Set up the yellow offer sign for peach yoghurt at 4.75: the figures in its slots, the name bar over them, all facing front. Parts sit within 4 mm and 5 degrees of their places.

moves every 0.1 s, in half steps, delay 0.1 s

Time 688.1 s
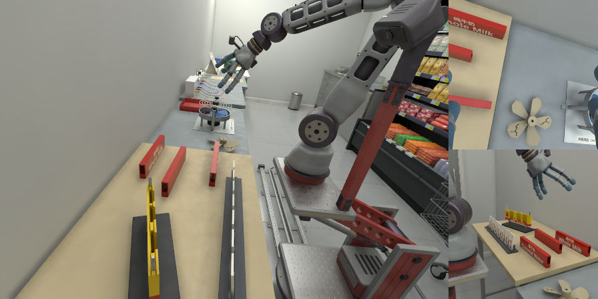C527 R503539480438576518485466593126t518426647i518574647m482574647r482426647e621462426

hold
R503508488t500504500i500496500m500496500r500504500
R507518471500496498500t500507500i500493500m500493500r500507500
R511530451497490494500t500510500i500490500m500490500r500510500
R513540435495480489500t500510500i500490500m500490500r500510500
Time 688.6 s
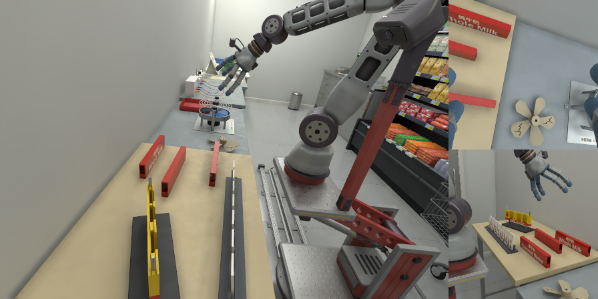C527 R504543474439578515482467593118t518433647i518567647m482567647r482433647e623463427

R515546421496468481500t500509500i500489500m500489500r500510500
R516552411495456471500t500507500i500489500m500489500r500511500
R517558403498448464500t500505500i500489500m500489500r500511500
R517560399500444462500t500505500i500489500m500489500r500511500
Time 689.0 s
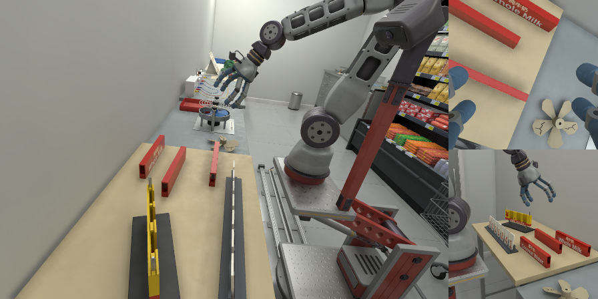C527 R507553458450586500455474586097t518443647i518555647m482555647r482444647e623463431

R519560399502440464500t500506500i500489500m500489500r500511500
R517560399504438464500t500507500i500489500m500489500r500511500
R517560399506438462500t500508500i500489500m500489500r500511500
R517560399508438463500t500509500i500489500m500489500r500511500
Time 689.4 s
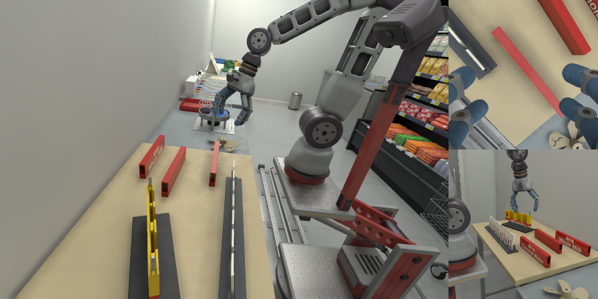C527 R512566437478597487419489557077t518450647i518543647m482543647r482457647e611459439

R517560401510438465500t500509500i500488500m500488500r500512500
R515560401512440467500t500509500i500488500m500488500r500512500
R514560407511450473500t500509500i500488500m500488500r500512500
R515562417510464483500t500510500i500494500m500494500r500506500
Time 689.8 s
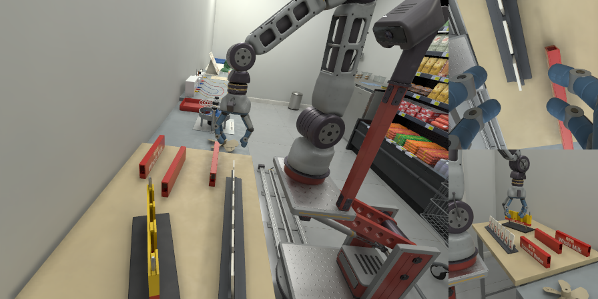C527 R517580414510599494401510513050t518462647i518528647m482528647r482472647e582459438

R513562441507478491500t500510500i500495500m500495500r500506500
R505558468502490496500t500511500
R501542488500496498500t500502499i500496499m500496499r500504499
Rt500510497i500484495m500483495r500516495
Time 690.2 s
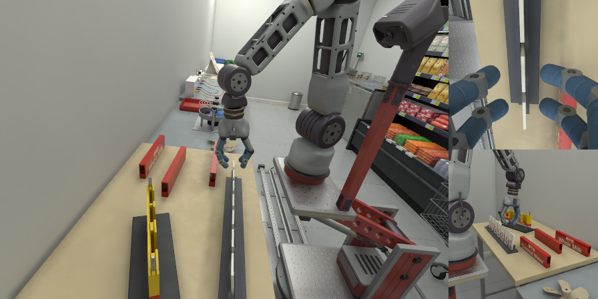C527 R519591406514599500401514503034t518473647i518523647m482523647r482477647e572461432

Rt500503500i500499500m500499500r500500499
Rt500504499i500496499m500496499r500504499
R500500500t500497501i500504502m500505502r500496502
R502508502t500501501i500500501m500501501r500500502
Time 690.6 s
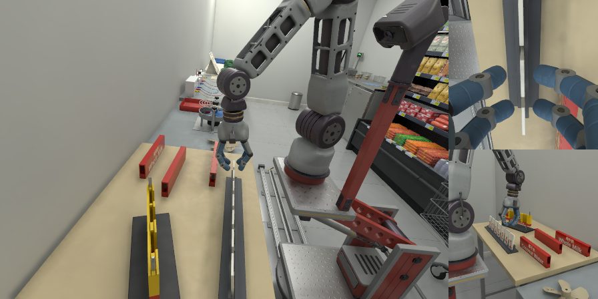C527 R519592406514599499401514503024t518477646i518517646m482517646r482483645e570461431

R506520505498502500500t500503501m500500501r500500501
R508532505i500498500m500498500r500502500
R506538503t500505500i500498500r500502500
R504536500t500501500i500499500m500499500r500501500
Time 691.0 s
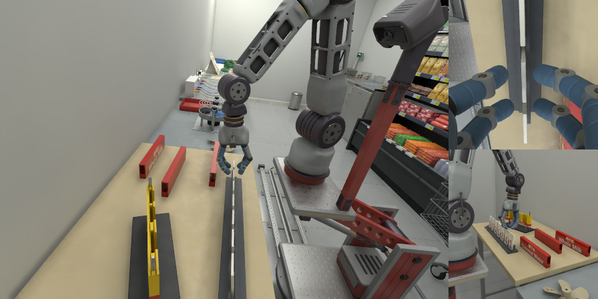C527 R520597406515599498401515503021t518480647i518517646m482517646r482483646e568462430

R504530500t500508497i500488496m500488496r500512496
R504520500t500502500i500499500m500499500r500501500
Rt500505499i500494498m500495498r500506498
Rt500510497i500488495m500488495r500512495
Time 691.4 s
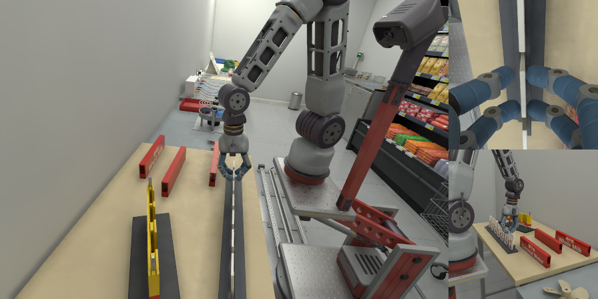C527 R521602406515599498401515503011t518485646i518511645m482511645r482489645e563463428

Rt500500501i500501501m500501501r500499501
Rt500501501m500505502r500495502
Rt500503499i500495498m500494498r500507497
Rt500519490i500473485m500473485r500528485
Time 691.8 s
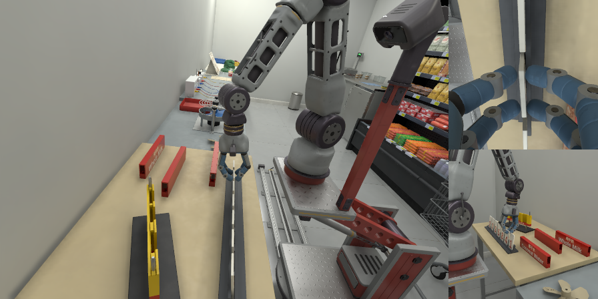C527 R521602406515599498401515503007t518488646i518511646m482512646r482488646e563463428

Rt500530481i500459470m500458470r500542470
Rt500529480i500460469m500460469r500541469
Rt500528481i500461470
R500494500
